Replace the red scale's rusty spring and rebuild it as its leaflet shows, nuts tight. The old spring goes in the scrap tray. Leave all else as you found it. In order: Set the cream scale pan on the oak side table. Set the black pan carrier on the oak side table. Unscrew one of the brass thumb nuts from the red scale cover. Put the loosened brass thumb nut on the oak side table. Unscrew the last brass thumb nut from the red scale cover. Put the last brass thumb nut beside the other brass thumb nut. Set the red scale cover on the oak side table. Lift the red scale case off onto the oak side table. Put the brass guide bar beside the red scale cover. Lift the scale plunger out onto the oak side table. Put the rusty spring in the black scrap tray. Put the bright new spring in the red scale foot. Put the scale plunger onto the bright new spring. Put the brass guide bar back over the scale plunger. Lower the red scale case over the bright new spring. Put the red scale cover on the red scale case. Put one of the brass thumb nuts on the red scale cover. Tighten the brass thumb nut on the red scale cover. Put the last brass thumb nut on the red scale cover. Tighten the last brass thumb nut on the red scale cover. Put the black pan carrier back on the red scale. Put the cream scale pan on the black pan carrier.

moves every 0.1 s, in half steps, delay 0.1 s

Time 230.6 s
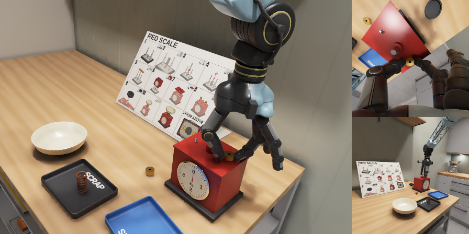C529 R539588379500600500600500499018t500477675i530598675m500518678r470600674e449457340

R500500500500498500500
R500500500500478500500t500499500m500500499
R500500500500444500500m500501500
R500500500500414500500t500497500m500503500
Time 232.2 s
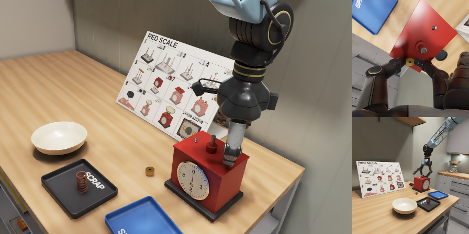C529 R539588379500600500539500592018t500477675i530618662m500519677r470619662e455457328

R500498500500600500500i500492506r500492506
R500498498500600500500i500492506r500492506
R500498498498600500500i500492505
R500498500498600500500i500493505
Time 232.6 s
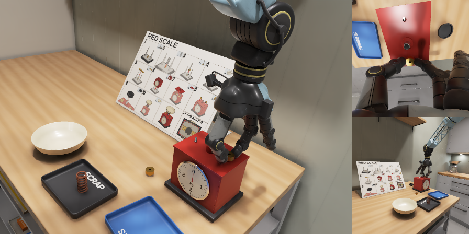C529 R539588379500600500590500544018t500477675i530610669m500518677r470608670e451456335

R500498500498596500500t500511496i500497502m500484494e485502530
R500498500500566500500t500505499i500501499m500493498r500499500
Rt500499500i500503498m500501500r500499500
Ri500505496
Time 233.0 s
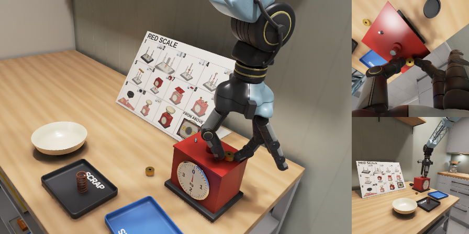C529 R539588379500600500600500498019t500477675i530604673m500519677r470607671e450457339

R500500500500496500500i500505496m500501500
R500500500500466500500t500500499i500504497r500501500
R498500500500428500500t500499500i500506496m500501500
R500500500500406500500i500506496m500502500
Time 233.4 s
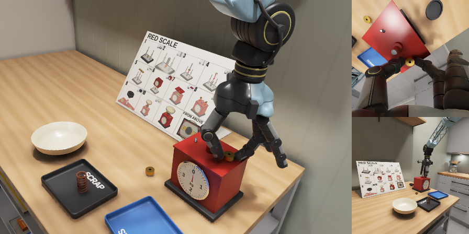C529 R539588379500600500599500513022t500475675i530605672m500520677r470609670e450457339

R500500500500402500500t500499500
R500500500502402500500m500501499
R498500500502402500500
R498498498500402500500t500501501i500517487m500499501r500517487
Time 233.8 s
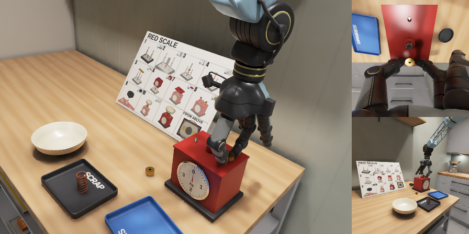C529 R539588379500600500567500574025t500474675i530608670m500522677r470608670e453456332

R498500500500402500500t500503501m500498502
R500500502500408500500m500498501
R500500500500442500500t500501500m500499500
R500500500500484500500t500505498i500501499m500492497r500501499
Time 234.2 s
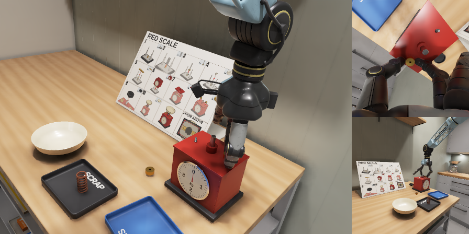C529 R539588379500600500507500600022t500476676i530622659m500521678r470622659e457457325

R500500500500536500500t500510496i500496503m500484493r500496503
R500500500500576500500t500513495i500492506m500480492r500492506
R500498500500596500500i500491507m500481492r500491507
R500498500500600500500t500513495i500494504m500480492r500494504
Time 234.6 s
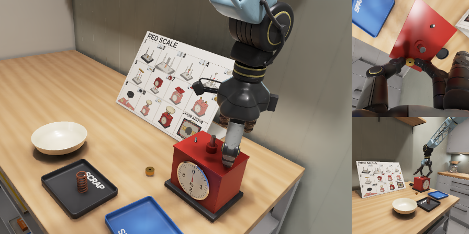C529 R539588379500600500537500593018t500477675i530614666m500519677r470614666e456457327

R500498500500600500500i500498502r500498502
R500498500500600500500e485498532
R500498498498600500500i500501499r500501499
R500498498498600500500
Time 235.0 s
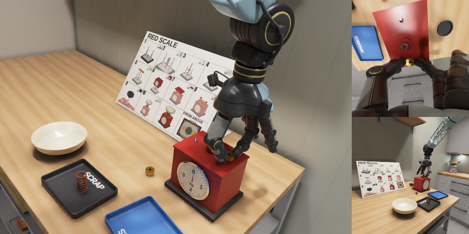C529 R539588379500600500589500545018t500477675i530608670m500518677r470608670e452456334

R500498500498588500500t500509497m500487495
R500496500500550500500t500502499m500497499
Rt500499500m500501500
hold
